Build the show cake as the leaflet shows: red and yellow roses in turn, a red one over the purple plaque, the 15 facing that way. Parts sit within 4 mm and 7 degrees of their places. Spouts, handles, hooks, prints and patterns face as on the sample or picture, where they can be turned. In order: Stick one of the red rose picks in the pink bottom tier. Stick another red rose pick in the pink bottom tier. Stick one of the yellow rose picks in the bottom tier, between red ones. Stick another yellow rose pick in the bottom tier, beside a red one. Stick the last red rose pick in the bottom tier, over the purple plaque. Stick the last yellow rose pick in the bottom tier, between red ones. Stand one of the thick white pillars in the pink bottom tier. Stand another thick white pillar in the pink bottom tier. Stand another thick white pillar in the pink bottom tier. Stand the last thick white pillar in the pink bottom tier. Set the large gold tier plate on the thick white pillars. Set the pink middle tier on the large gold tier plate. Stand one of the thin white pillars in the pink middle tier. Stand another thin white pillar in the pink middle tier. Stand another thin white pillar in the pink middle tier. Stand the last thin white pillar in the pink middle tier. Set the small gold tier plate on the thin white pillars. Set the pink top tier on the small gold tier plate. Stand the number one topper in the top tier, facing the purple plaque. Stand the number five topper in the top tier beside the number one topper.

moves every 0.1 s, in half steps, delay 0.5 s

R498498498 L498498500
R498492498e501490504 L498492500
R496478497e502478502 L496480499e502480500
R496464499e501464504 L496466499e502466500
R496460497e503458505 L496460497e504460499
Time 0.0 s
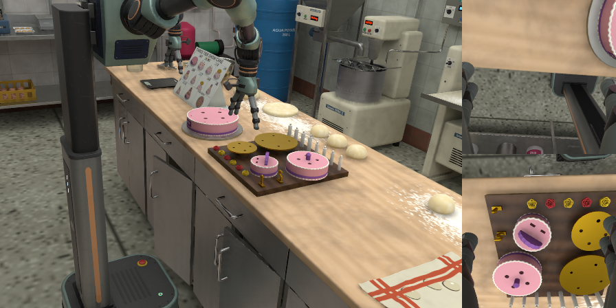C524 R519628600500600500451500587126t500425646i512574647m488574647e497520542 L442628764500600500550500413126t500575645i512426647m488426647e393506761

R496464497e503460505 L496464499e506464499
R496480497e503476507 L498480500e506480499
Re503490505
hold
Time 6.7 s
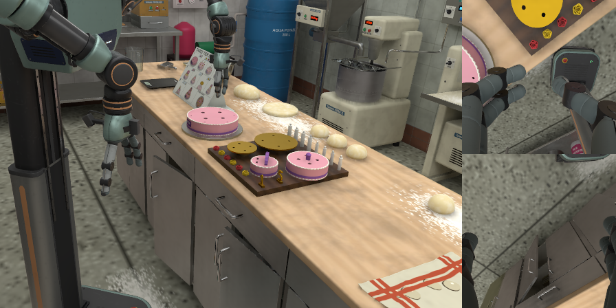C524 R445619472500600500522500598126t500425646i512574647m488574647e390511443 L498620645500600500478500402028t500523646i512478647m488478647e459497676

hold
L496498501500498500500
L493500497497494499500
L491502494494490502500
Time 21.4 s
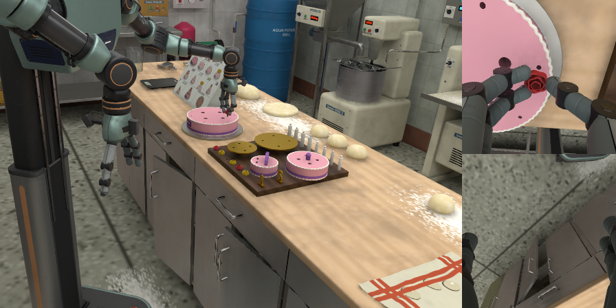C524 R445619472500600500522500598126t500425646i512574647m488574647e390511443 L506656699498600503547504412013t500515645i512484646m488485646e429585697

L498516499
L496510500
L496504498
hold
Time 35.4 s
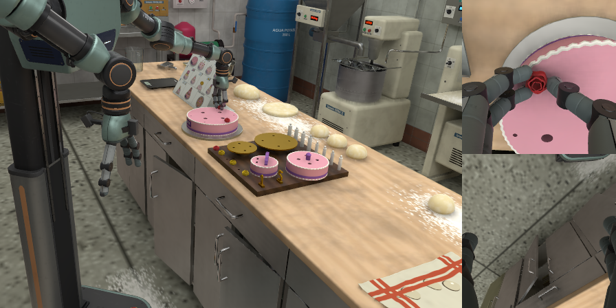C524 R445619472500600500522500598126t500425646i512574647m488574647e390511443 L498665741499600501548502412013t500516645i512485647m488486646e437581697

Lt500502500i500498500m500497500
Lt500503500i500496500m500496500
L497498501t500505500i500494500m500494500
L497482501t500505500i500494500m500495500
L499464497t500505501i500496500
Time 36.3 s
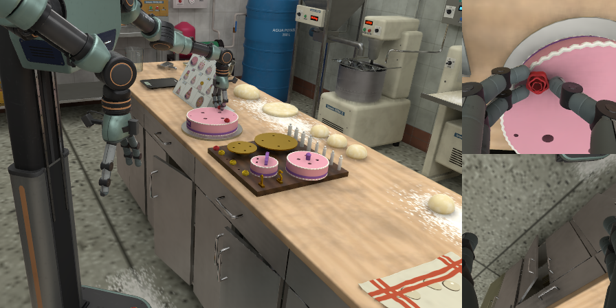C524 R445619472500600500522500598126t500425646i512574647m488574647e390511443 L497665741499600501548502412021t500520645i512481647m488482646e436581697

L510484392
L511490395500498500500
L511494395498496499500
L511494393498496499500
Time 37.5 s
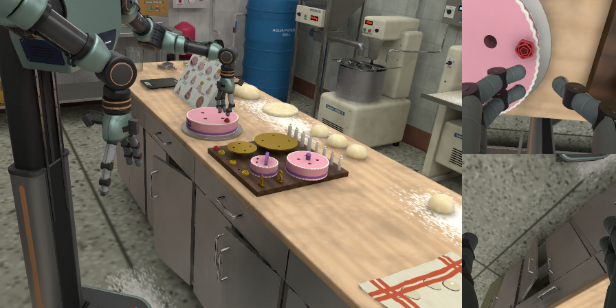C524 R445619472500600500522500598126t500425646i512574647m488574647e390511443 L504654689499600502551502414027t500523645i512478647m488478646e426585698

L510510397
L511512395500498500500
L510516397500496500500
L509518399500496500500
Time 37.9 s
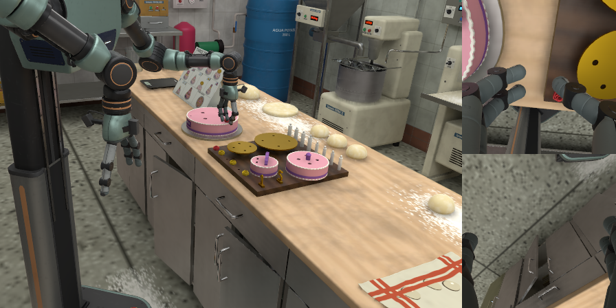C524 R445619472500600500522500598126t500425646i512574647m488574647e390511443 L507655665499600501553502415027t500523645i512478647m488478646e430601682

L509520412
L508524425500498500500
L504526449
L502524472
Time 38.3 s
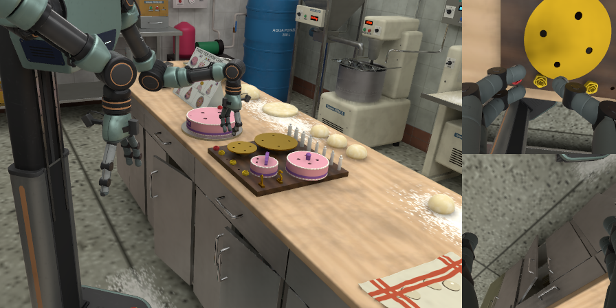C524 R445619472500600500522500598126t500425646i512574647m488574647e390511443 L510658642499600501555502417027t500523645i512478647m488478646e434613659

L500514491
L498504499
hold
hold
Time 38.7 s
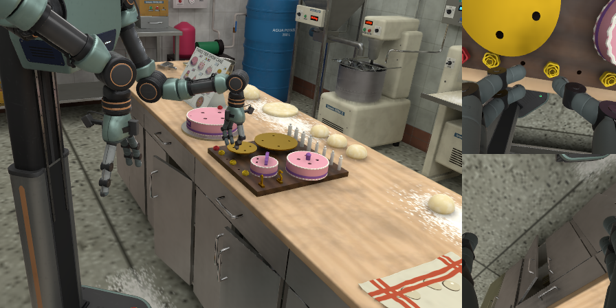C524 R445619471500600500522500598126t500425646i512574647m488574647e390511443 L512663622498600502557502418027t500523645i512478647m488478646e436616637

hold
hold
L498500504
L499500506
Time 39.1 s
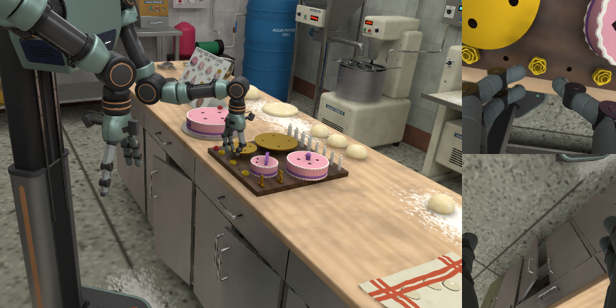C524 R445619472500600500522500598126t500425646i512574647m488574647e389511443 L512666618499600502557502418027t500523645i512478647m488478646e436616633

hold
hold
hold
L497510501
L499526502501498498500
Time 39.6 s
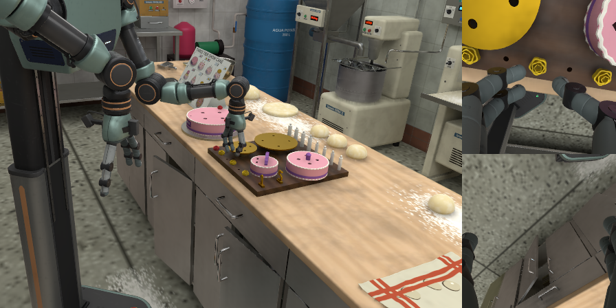C524 R445619471500600500522500598126t500425646i512574647m488574647e389511443 L512666618499600502557502418027t500523645i512478647m488478646e436616633

L499536502
L499540502
L497534501
L497522501
L499510502
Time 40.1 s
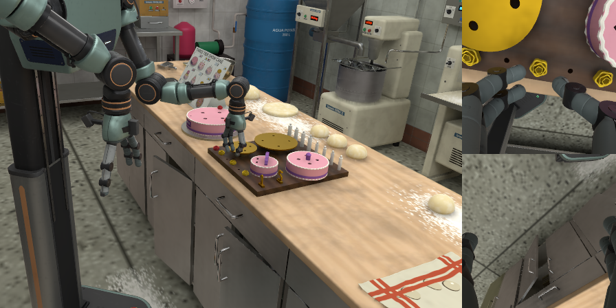C524 R445619472500600500522500598126t500425646i512574647m488574647e389511443 L512667618499600502557502418027t500523645i512478647m488478646e436617634

hold
hold
hold
Lt500496500i500505500m500504500
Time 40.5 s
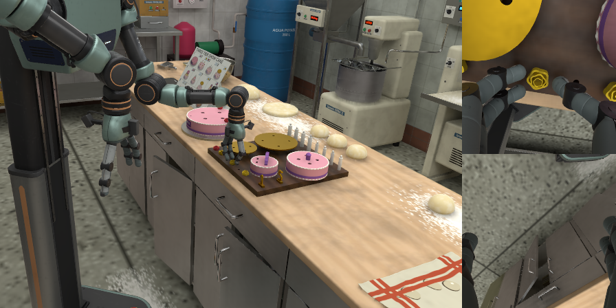C524 R445619472500600500522500598126t500425646i512574647m488574647e389511443 L513676618499600502558502419027t500523645i512478647m488478646e435617633

hold
Lt500496500i500505500m500504500
Lt500496500i500505500m500504500
Lt500496500i500505500m500504500
Lt500501500i500501500m500504500
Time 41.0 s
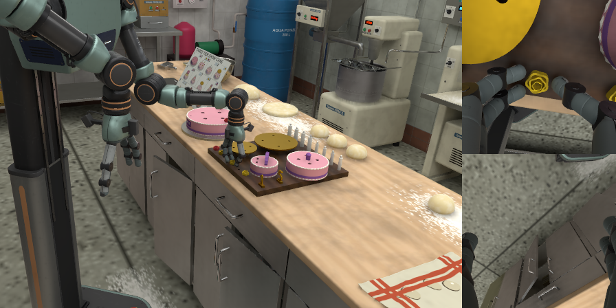C524 R445619472500600500522500598126t500425646i512574647m488574647e390511443 L513677618499600502558502419027t500522645i512478647m488478646e435617633

Lt500499500i500502500m500501500
Lt500491497i500507497m500505498
L497500501t500483493i500513495m500511496
Lt500478490i500517493m500515494
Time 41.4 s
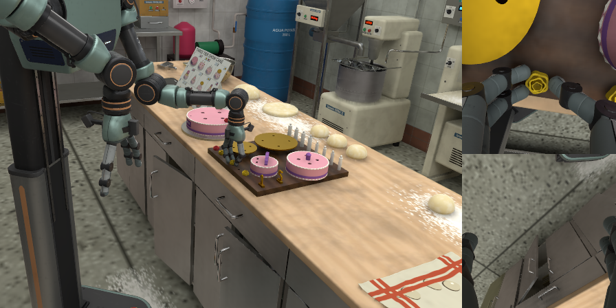C524 R445619471500600500522500598126t500425646i512574647m488574647e390511443 L513677618499600502558502419019t500518645i512483647m488483646e435617633

Lm500515494
Li500517493m500516494
hold
hold
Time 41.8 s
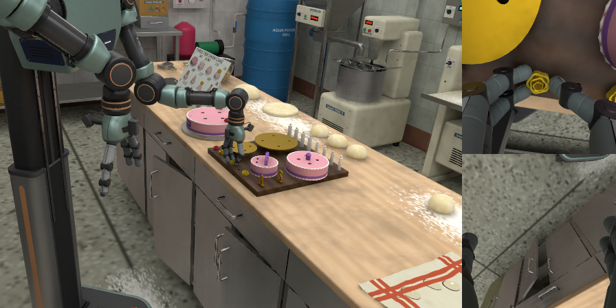C524 R445619472500600500522500598126t500425646i512574647m488574647e389511443 L513677618499600502558502419017t500518645i512485647m488484647e435617633

L499490502
L499476502
L499458511
L498442528500502500500
L496436551
L497440573500502500500
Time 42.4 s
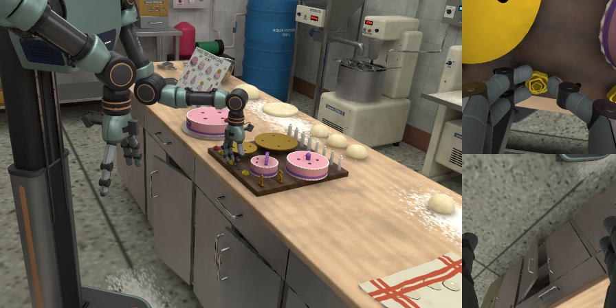C524 R445619472500600500522500598126t500425646i512574647m488574647e389511443 L512677618499600502558502419014t500516645i512486647m488485646e435617633

L501446590500504500500
L500456597499504502500
L498466600499504502500
L499472603
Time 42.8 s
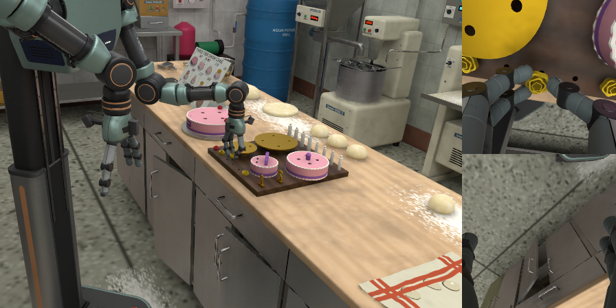C524 R445619471500600500522500598126t500425646i512574647m488574647e389511443 L513669621499600502558502418014t500516645i512486647m488485646e435617636

L500474601500504500500
L500478601
L499484603502502501500
L498486607502504501500
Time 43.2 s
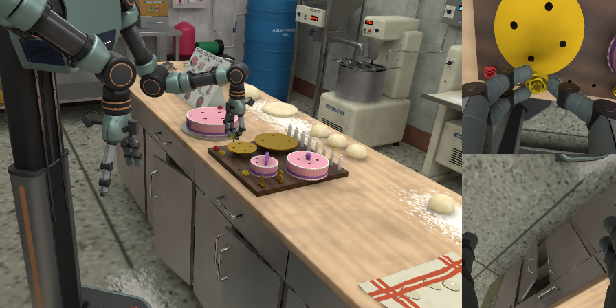C524 R445619472500600500522500598126t500425646i512574647m488574647e389511443 L513657638499600502556502417014t500516645i512486647m488485646e437613653

L498488607
L499492603500502500500
L499494603500504500500
L497498602
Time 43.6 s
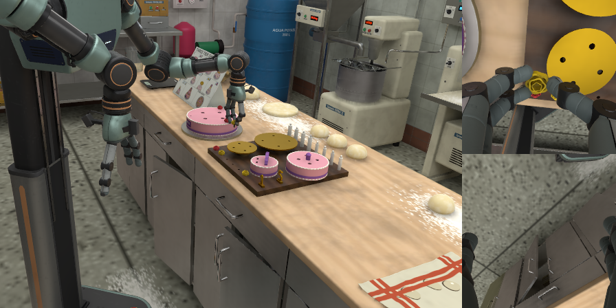C524 R445619472500600500522500598126t500425646i512574647m488574647e389511443 L513652661499600502553502415014t500516645i512486647m488485646e436604674

L499502603503504499500
L500506601
L500510597500502500500
L500516586500504500500
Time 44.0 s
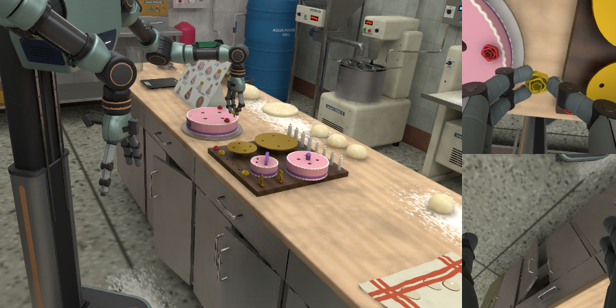C524 R445619472500600500522500598126t500425646i512574647m488574647e389511443 L513649684498600503552503414014t500516645i512486647m488485646e435592689

L500520564
L497522540
L495518520
L498506505
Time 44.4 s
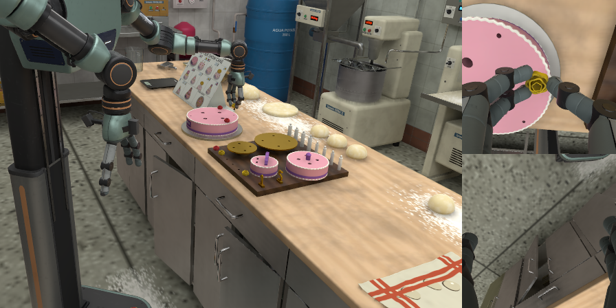C524 R445619472500600500522500598126t500425646i512574647m488574647e390511443 L514650707499600503549503413014t500516645i512486647m488485646e436584695

hold
hold
hold
hold
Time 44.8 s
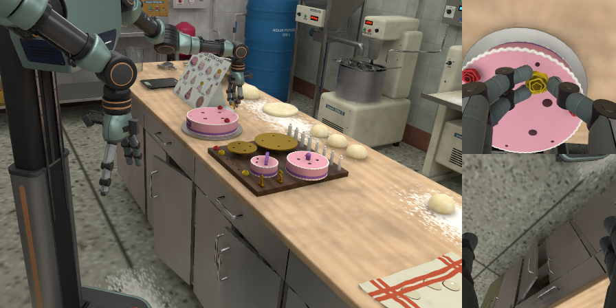C524 R445619472500600500522500598126t500425646i512574647m488574647e390511443 L514655722498600502548503412014t500516645i512486647m488485646e441583693

hold
L497498497
hold
hold
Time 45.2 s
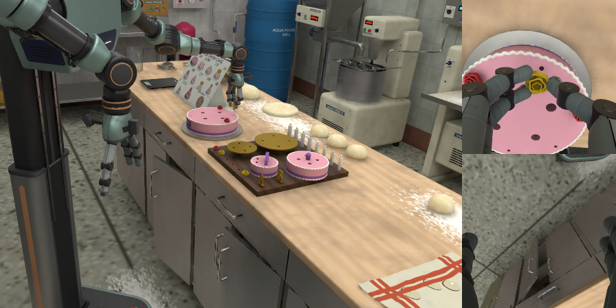C524 R445619472500600500522500598126t500425646i512574647m488574647e390511443 L514656723499600503548503412014t500516645i512486647m488485646e441584692

hold
L499508497502500501500
L500518496
L500524496502502501500
L500526500
L498520499
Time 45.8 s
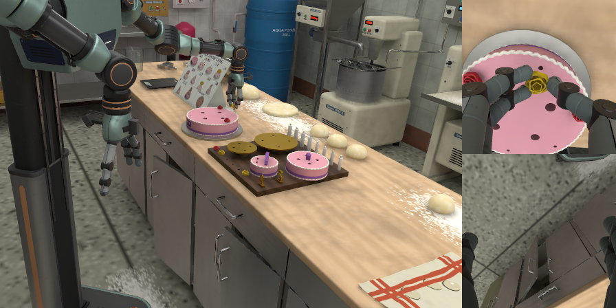C524 R445619472500600500522500598126t500425646i512574647m488574647e390511443 L514656723499600503548503412014t500516645i512486647m488485646e441584692

L496512498
hold
L498502499
Lt500481492m500516493
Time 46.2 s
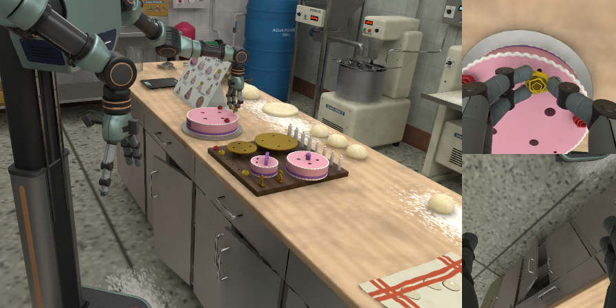C524 R445619472500600500522500598126t500425646i512574647m488574647e390511443 L514660722498600504547505412014t500516645i512486647m488485646e443586690

hold
hold
L497504501
L497508501
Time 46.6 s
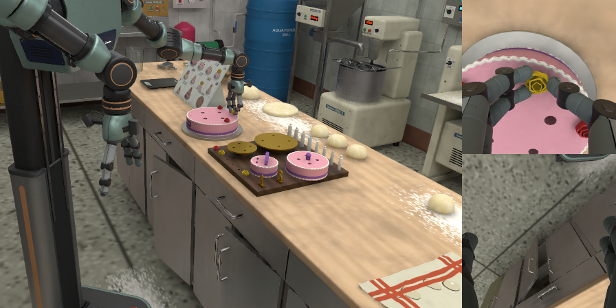C524 R445619472500600500522500598126t500425646i512574647m488574647e390511443 L514663722498600504547505412014t500516645i512486647m488485646e444587688

L498510499
L498512499
hold
hold
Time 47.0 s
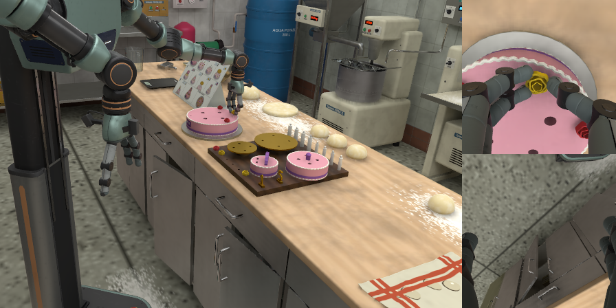C524 R445619472500600500522500598126t500425646i512574647m488574647e390511443 L514663722498600504547505412014t500516645i512486647m488485646e444587688

hold
hold
hold
hold
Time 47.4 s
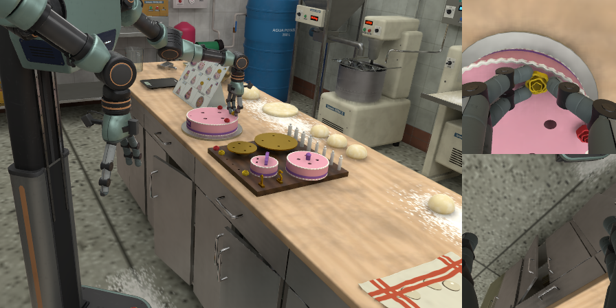C524 R445619472500600500522500598126t500425646i512574647m488574647e390511443 L514665722498600504547505412013t500516645i512486647m488485646e445587687

L499504502t500484493i500515494m500514494
L499500502t500493498i500506498m500506498
Lt500501500i500499500m500499500
Lt500502500i500498500m500498500
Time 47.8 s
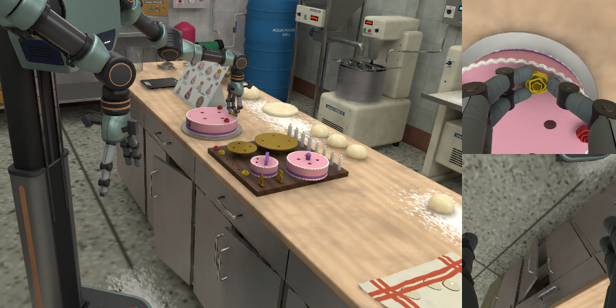C524 R445619471500600500522500598126t500425646i512574647m488574647e390510443 L514665722498600504547505412013t500516645i512486647m488485646e445587687

Lt500503500i500498500m500498500
L499498502t500504500i500497500m500497500
L498482499t500505501i500497500m500497500
L498464495m500497500
L500458471t500501500i500497500
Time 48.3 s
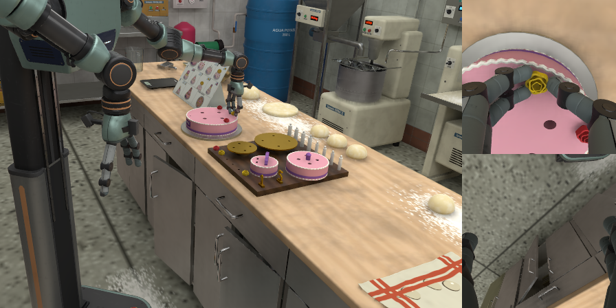C524 R445619472500600500522500598126t500425646i512574647m488574647e390510443 L514665722498600504547505412015t500516645i512484647m488484646e445587687

L501460439
L502470413t500501500
L503478398
L505486392
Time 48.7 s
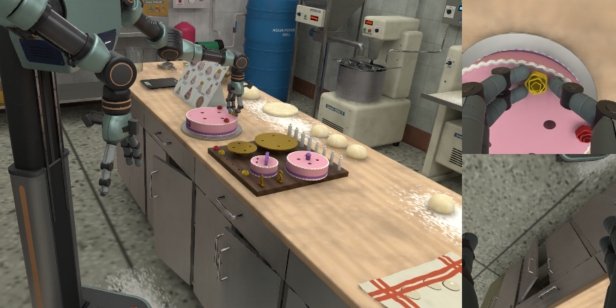C524 R445619472500600500522500598126t500425646i512574647m488574647e390511443 L514664722498600504547505412022t500520645i512481647m488481647e445587688

L507490393
L507494393498500499500
L507496393
L505498397
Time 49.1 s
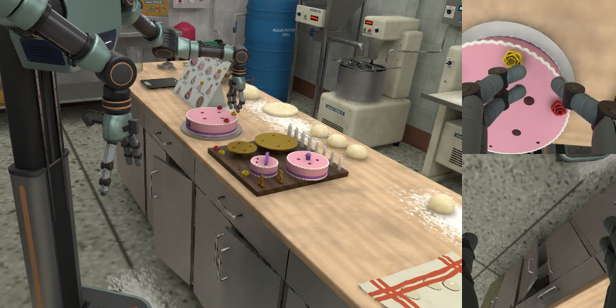C524 R445619472500600500522500598126t500425646i512574647m488574647e390511443 L515656710498600505547505412026t500521645i512479647m488479647e439587691

L506500395497500501500
L504502394
L506502391498500499500
L506504395
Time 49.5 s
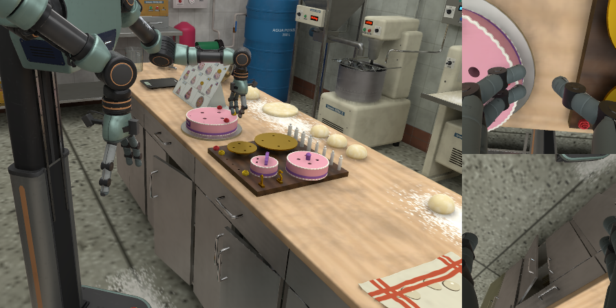C524 R445619472500600500522500598126t500425646i512574647m488574647e390511443 L517654686498600505547505412027t500522645i512478647m488479647e438595685

L506504395
L505506397498500499500
L505508397
L506512395
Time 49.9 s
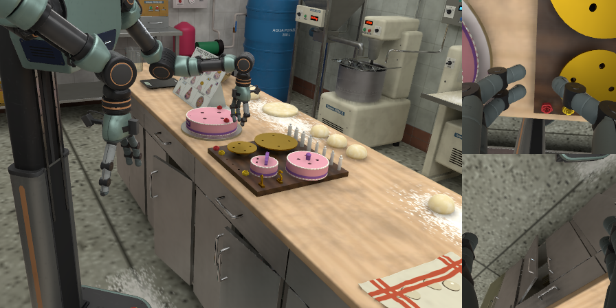C524 R445619472500600500522500598126t500425646i512574647m488574647e390511443 L518655663498600504547504412027t500522645i512478647m488479647e441604670

L506512400
L507516398
L506518400
L505520408499500497500
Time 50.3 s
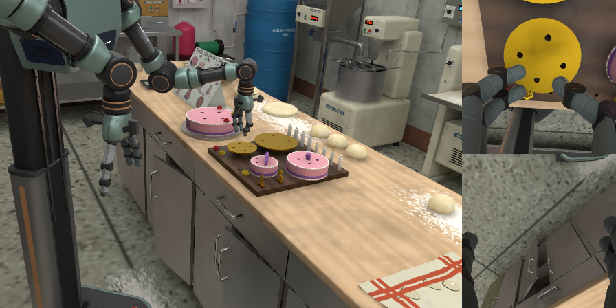C524 R445619472500600500522500598126t500425646i512574647m488574647e390511443 L520656639498600503547503412027t500522645i512478647m488479647e444611651

L503524422
L503526451
L500524471
L501514489
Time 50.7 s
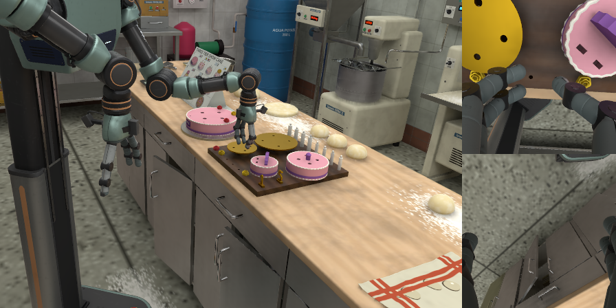C524 R445619472500600500522500598126t500425646i512574647m488574647e389511443 L522659616498600503547503412027t500522645i512478647m488479647e446612630

hold
hold
L497498503
L497502503
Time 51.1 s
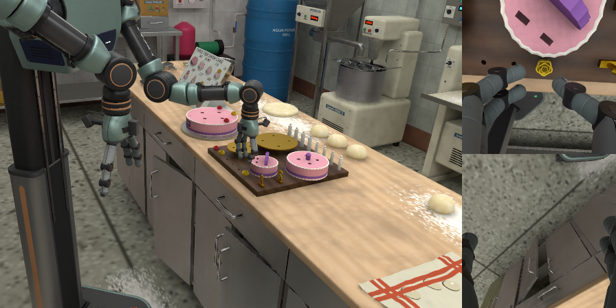C524 R445619471500600500522500598126t500425646i512574647m488574647e389511443 L523665599499600503547503412027t500522645i512478647m488479647e447610617

L498512504
L498524505
L498534505497500501500
L498538504
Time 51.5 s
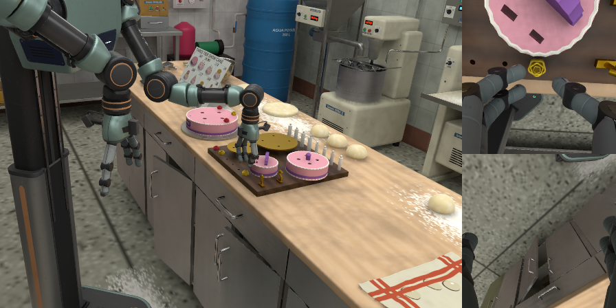C524 R445619472500600500522500598126t500425646i512574647m488574647e389511443 L524667597499600503547503412027t500522645i512478647m488479647e447609616

L499530502
L499522502
L498510504
hold
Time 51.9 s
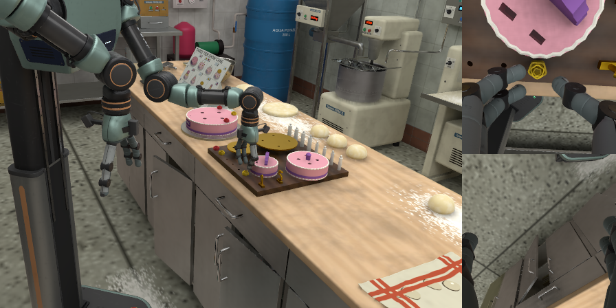C524 R445619471500600500522500598126t500425646i512574647m488574647e389511443 L523670597499600503547503412027t500522645i512478647m488479647e447609617

hold
Li500500499
Lt500496500i500505499m500504500
Lm500505500
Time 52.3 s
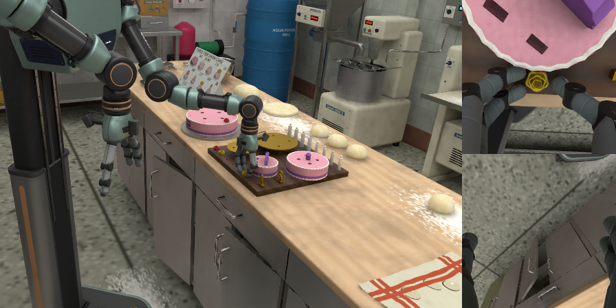C524 R445619472500600500522500598126t500425646i512574647m488574647e389511443 L523677597499600501547502412027t500522645i512478647m488479647e448609617

Lt500495500i500504500
Lt500495500i500504500m500505500
Li500504500m500505500
Lt500501500i500499500m500505500
Lt500495498i500503499m500503499
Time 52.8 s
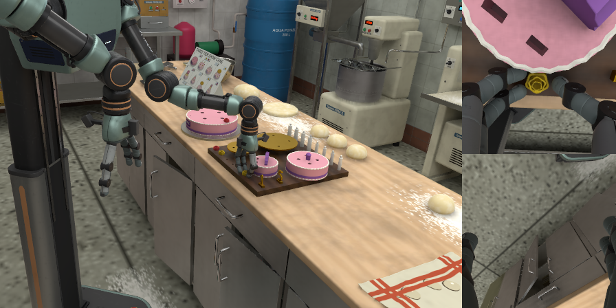C524 R445619471500600500522500598126t500425646i512574647m488574647e389511443 L523677597499600501547502412024t500521645i512481646m488480647e448609617

Lt500487495i500509497m500508497
Lt500479491i500515495m500513494
Lt500479490i500515494m500515493
Li500516494m500516493
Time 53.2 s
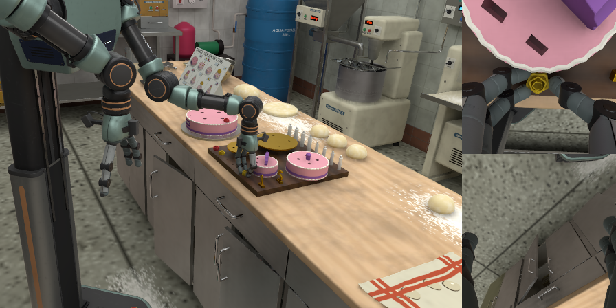C524 R445619471500600500522500598126t500425646i512574647m488574647e389511443 L523677597499600501547502412017t500519646i512484647m488485647e448609618

Lt500480491
Lt500486495i500512496m500511496
Li500511496
L497496501
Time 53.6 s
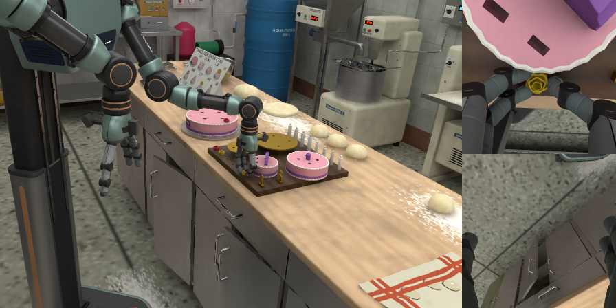C524 R445619471500600500522500598126t500425646i512574647m488574647e389511443 L523677598499600501547502412014t500516645i512485646m488486646e448609618

L499484502
L499468506
L496458529
L492454556500504500500
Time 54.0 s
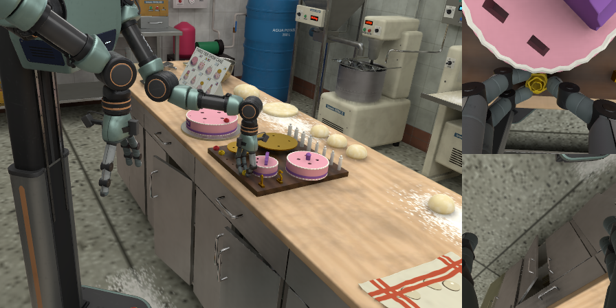C524 R445619471500600500522500598126t500425646i512574647m488574647e389511443 L523677598499600502547502412014t500516645i512484646m488486646e448609618

L491458582500506500500
L492466600500506500500i500512495
L490472608502506501500i500511496
L490476608502506501500
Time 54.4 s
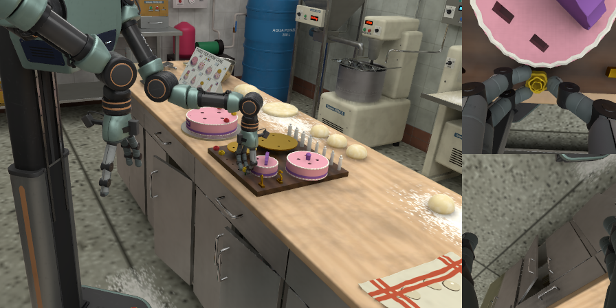C524 R445619471500600500522500598126t500425646i512574647m488574647e389511443 L523673598499600501547502412014t500516645i512484646m488486646e447609618

L490482603499506502500
L489482605500506500500
L490484603502506501500
L490486603502506501500
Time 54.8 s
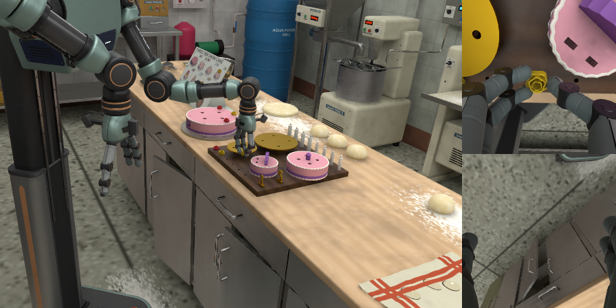C524 R445619472500600500522500598126t500425646i512574647m488574647e389511443 L522664617499600502543502410014t500516645i512485646m488486646e445612629

L490488608500506500500
L489490605500506500500
L490490608500508500500
L489492607500508500500
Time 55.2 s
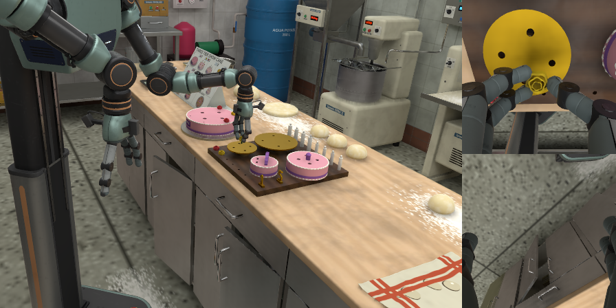C524 R445619472500600500522500598126t500425646i512574647m488574647e389511443 L520660640499600502539503408014t500516645i512485646m488486646e443612649

L490492608502506501500
L490494603502506501500
L491494601500506500500
L491496593501506498500
